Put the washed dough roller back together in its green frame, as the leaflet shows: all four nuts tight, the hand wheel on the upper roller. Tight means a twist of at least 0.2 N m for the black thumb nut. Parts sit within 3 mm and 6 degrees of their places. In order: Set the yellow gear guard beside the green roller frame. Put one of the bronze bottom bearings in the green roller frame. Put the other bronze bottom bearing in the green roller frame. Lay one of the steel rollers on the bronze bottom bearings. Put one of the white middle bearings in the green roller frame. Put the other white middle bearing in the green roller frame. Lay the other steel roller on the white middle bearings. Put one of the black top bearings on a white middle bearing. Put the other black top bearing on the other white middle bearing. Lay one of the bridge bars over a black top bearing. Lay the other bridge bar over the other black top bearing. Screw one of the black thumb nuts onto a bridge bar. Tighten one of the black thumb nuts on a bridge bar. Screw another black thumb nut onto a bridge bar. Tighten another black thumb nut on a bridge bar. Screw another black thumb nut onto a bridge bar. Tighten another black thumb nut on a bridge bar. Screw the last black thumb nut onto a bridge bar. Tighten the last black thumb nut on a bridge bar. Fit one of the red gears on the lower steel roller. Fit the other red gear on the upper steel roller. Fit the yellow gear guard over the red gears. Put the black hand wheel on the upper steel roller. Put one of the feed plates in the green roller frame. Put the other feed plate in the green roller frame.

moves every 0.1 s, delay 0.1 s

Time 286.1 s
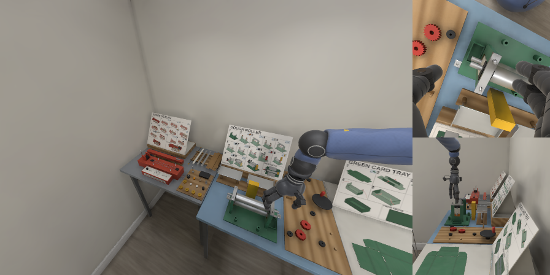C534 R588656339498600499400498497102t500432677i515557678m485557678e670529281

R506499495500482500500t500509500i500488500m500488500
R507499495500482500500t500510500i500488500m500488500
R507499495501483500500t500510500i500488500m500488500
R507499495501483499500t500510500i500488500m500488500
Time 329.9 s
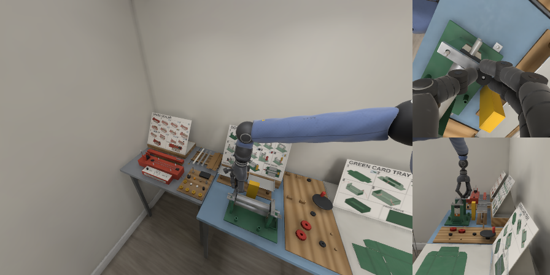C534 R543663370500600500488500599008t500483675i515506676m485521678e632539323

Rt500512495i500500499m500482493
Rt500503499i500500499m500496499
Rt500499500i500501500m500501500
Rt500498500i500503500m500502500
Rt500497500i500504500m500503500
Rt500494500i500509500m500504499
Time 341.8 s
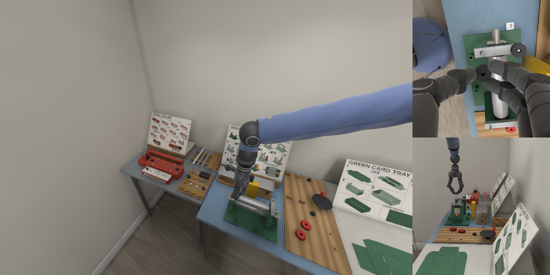C534 R541655353500600500553500585014t500481676i515519678m485517677e630521319

R498503500501498500500t500507497i500493497m500497499
hold
hold
Rt500507498i500493498
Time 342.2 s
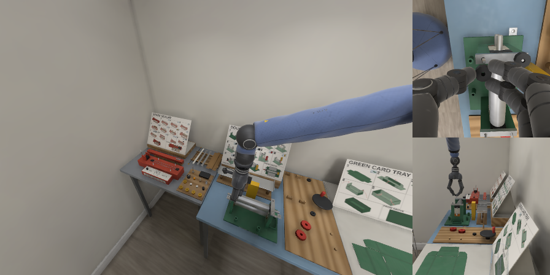C534 R539658354500600500548500588014t500481676i515519678m485517677e629522320

hold
R497500501
R492502504
R491504505
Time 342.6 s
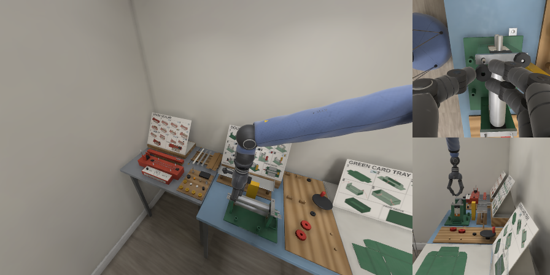C534 R538658354500600500549500587015t500481676i515519678m485517677e628523321

R493505503
R497505500500500500500
R499505499
R499504499
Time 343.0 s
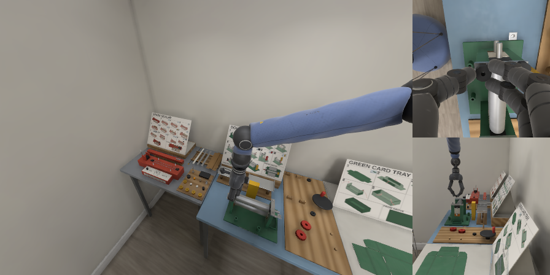C534 R537660355500600500549500587015t500481676i515519678m485517677e626525322

hold
hold
hold
hold
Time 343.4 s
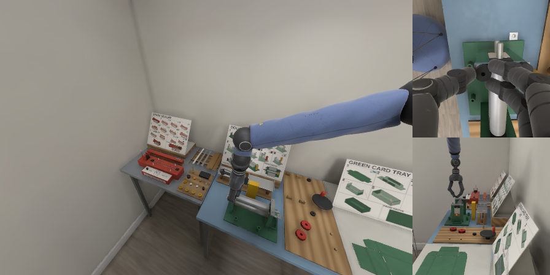C534 R537662355500600500549500587015t500481676i515519678m485517678e626526323

hold
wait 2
R498502499
R498504499500502500500
R498503499500512500500
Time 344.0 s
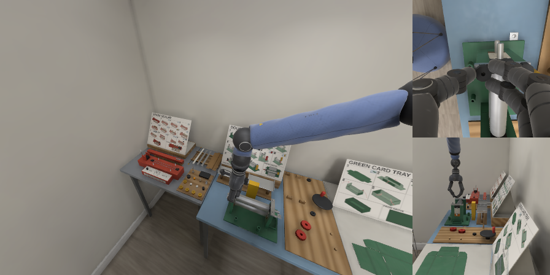C534 R536662355500600500549500587015t500481676i515519678m485517678e626526323

R498502499499524500500t500508497i500492497m500495499
R498502500499536500500t500509497i500491497m500494499
R498502500500545500500t500510496i500490496m500493498e505514500
R498502500500549500500i500490497m500494498
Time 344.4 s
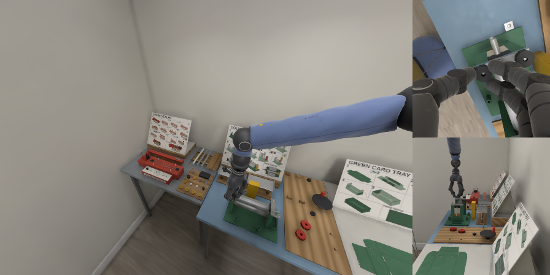C534 R536663356500600500580500561014t500481676i515519678m485517678e628530323

R498501500499550499500
R499501500499550499500
R499502500500549499500
R499501500500550500500e507515498
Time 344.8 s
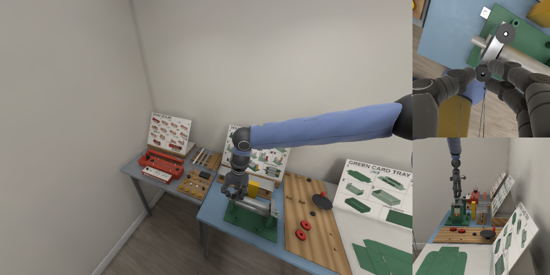C534 R536663356500600500600500491014t500481676i515518677m485516677e630535323

R500501500500550500500
R500501500500550499500
R500501500499549499500
R500501500499549500500e506514498
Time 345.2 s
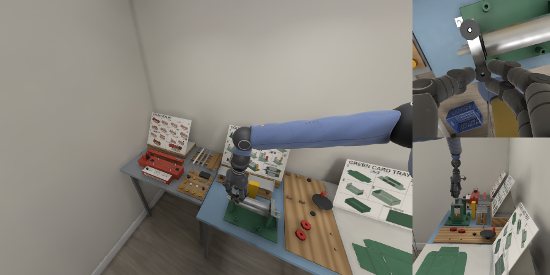C534 R536663356500600500568500426014t500481676i515518677m485516677e632541323

R501501499500549500500
R501501499500550499500
R501501499499550499500
R501501499499549499500e503512499
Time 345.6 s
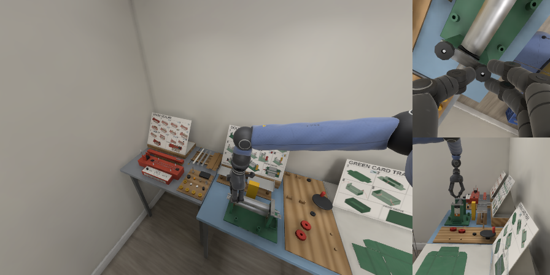C534 R537663357500600500501500400014t500480676i515518677m485516677e634546322

R501501498500548499500
R501501498500547499500e504507498
R501501497500547500500e499492499
R501501497499548500500e500492499
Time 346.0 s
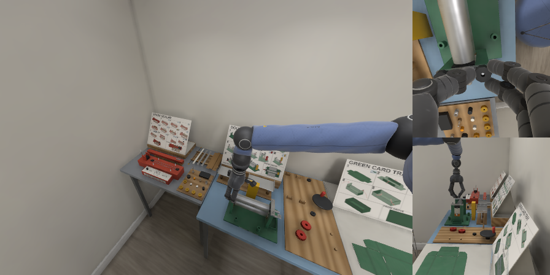C534 R537662356500600500429500430013t500481676i515517677m485516677e634548322

R500501497499549500500i500493498
R500501497499549500500
R499501497499547499500e504511499
R499501497499546499500e498492501
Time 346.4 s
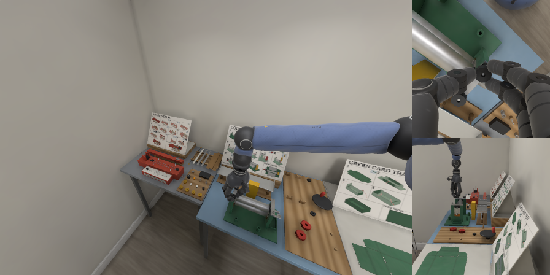C534 R537663356500600500400500493013t500482676i515518678m485517678e635550321

R498500497500546499500e498489501
R498500497500546499500
R498501497499547500500e505510498
R498501497499547500500
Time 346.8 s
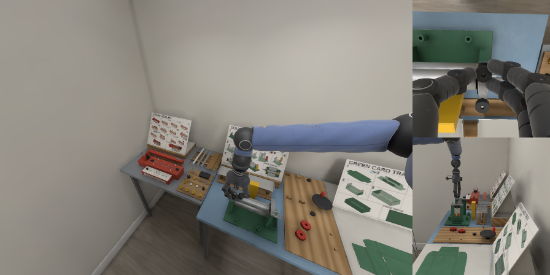C534 R537663356500600500414500551013t500482676i515518678m485517678e634548322

R497500498500547500500e499496500
R497500498500546500500e499489500
R497500498499541500500e496487501
R498501499499534500500e495479501
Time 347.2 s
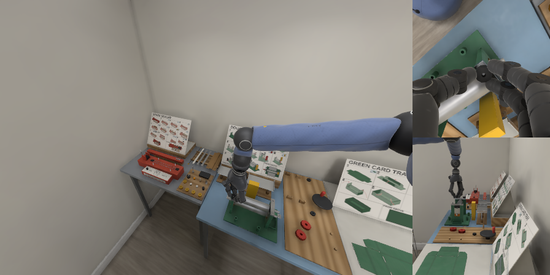C534 R537663355500600500465500594013t500482676i515518678m485517678e634547322

R498500499500522500500e494480501
R498500499500509500500
hold
hold
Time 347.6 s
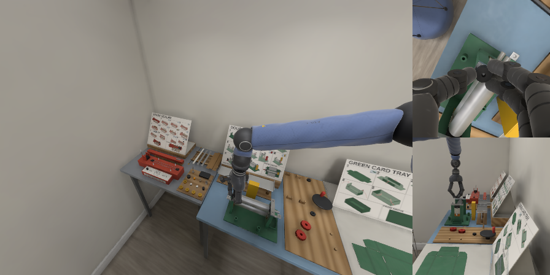C534 R537663355500600500492500600013t500482676i515518678m485517678e632540322

Rt500506498i500494498m500495499
R499499499t500502500i500498500m500499500
Rt500499500i500501500m500501500
R498500499500498499500t500498500i500502500m500502500
R499500499500488500500t500497500i500503500m500503500
R499499499500476500500t500496500i500505500m500504500e500493499
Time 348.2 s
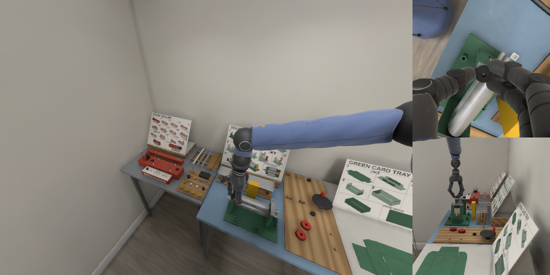C534 R537663355500600500489500599017t500480676i515520678m485520678e632540322

R500499500500465500500t500495500m500505500
R499498500500456500500i500503500
R499499500500453500500e497488500
R499499500501452500500
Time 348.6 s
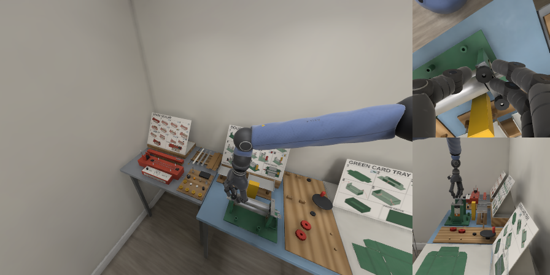C534 R537663355500600500437500578027t500475676i515525678m485524678e631536322

R499499501501452500500
R500499501500452500500e496488500
R499498501500452500500
R499499500500452500500e495487500
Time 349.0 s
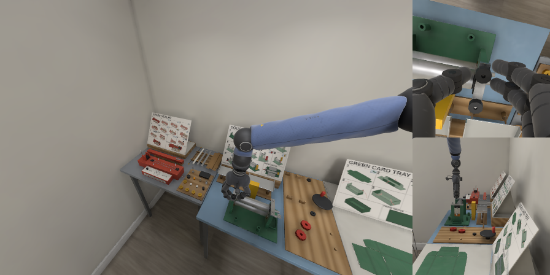C534 R537663356500600500401500517028t500474676i515525678m485525678e628530323

R498499500500452500500
R498498500500452500500e495487500
R498499501500452501500
R499499501501453501500e492487500
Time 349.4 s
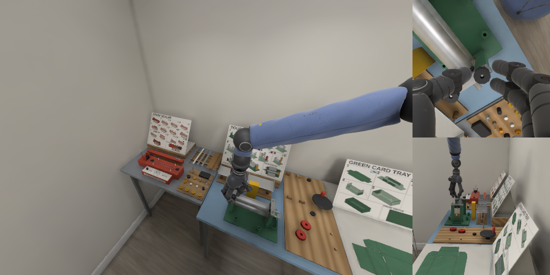C534 R537663356500600499420500440028t500474676i515525678m485525678e625523323

R498499500501453500500
R497498499501452500500
R498499499500451500500e492486500
R498499500500451500500
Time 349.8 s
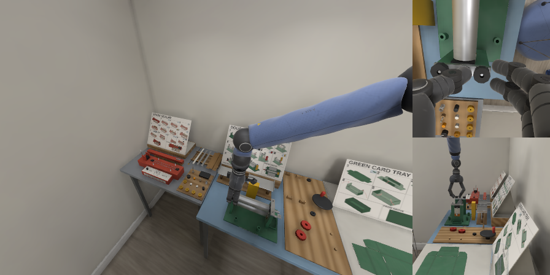C534 R537663356500600500471500404028t500474676i515525678m485525678e621518323

R498498500500451500500
R497499499500451501500e490486500
R498499499501450501500
R498498499501450500500
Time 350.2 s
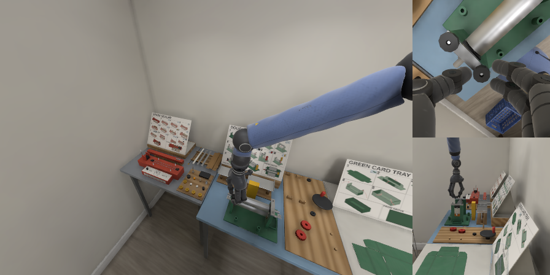C534 R536663356500600500551500414028t500474676i515525678m485525678e615509323

R498499499500450500500e488485500
R498499499500450500500
R499499498500450500500
R499499498500450501500e488486499
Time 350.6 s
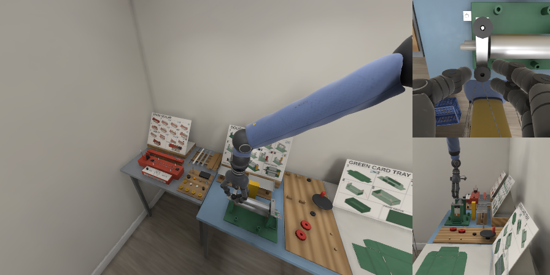C534 R536663356500600500593499464028t500474676i515525678m485525678e610504324

R498499498500452501500e490489499
R499498499501460500500e504503500
R499499499501471500500
R500500499500484500500e507505500
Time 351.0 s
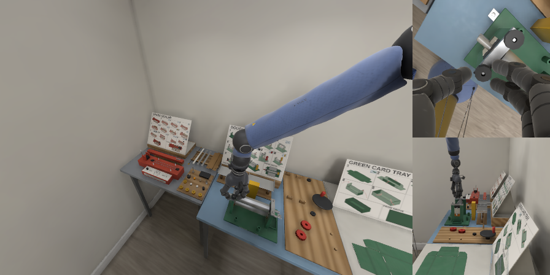C534 R536663356500600500595500532028t500474676i515525678m485525678e608501323

hold
hold
hold
Ri500499500m500499500
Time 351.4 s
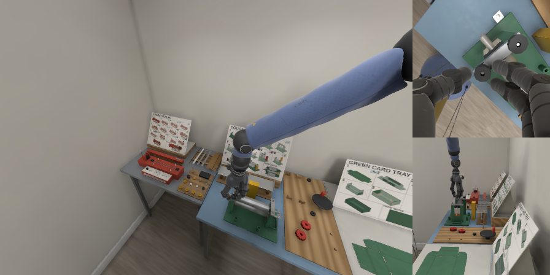C534 R536663355500600500593500536028t500474676i515525678m485525678e608501323

R498498499t500504500i500494500m500495500
hold
R498498500t500504500i500494500m500495500
R498499500500502500500t500504500i500494500m500495500
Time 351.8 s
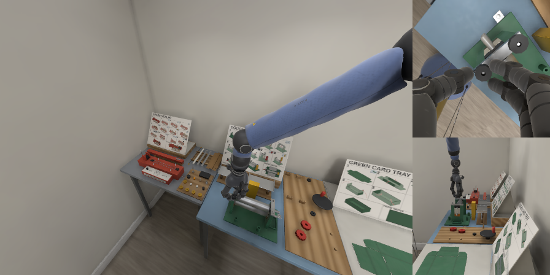C534 R536663355500600500593500536020t500478676i515521678m485521678e608501323

R498499500500511500500t500504500i500500499m500495500
R499499500500523500500t500504500m500495500
R499499500500536500500t500500499i500497499m500499500
R499499500500545500500t500505498i500493498m500497498e512515501
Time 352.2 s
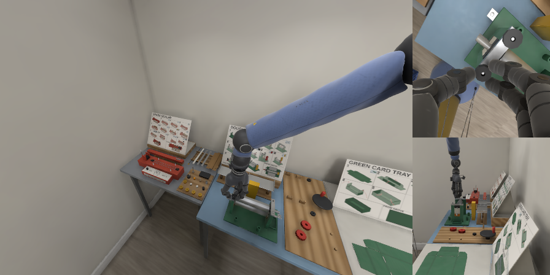C534 R536663356500600500600500504015t500480677i515520678m485517679e612505323

R499499501499547499500t500510496i500489497m500493497
R498499501499548499500t500514494i500489496m500491496
R499499500500549499500i500489497e513517500
R500499500500549499500t500513495
